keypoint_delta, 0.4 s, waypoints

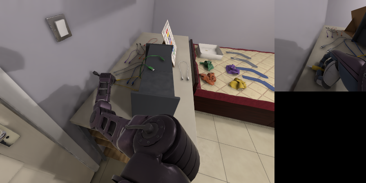R -223 530 636, -48 84 26, 48 0 88, 1, tips 15 28 90, 17 47 91, 6 36 56, -8 34 51, -18 33 46. Base. Head -65 44. Camera 1328, 0 70 71, 100 0 0

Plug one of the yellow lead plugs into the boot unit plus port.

R500487499502498506498498498t501508496i500492496m500500497r500500497l500500500 B500500500
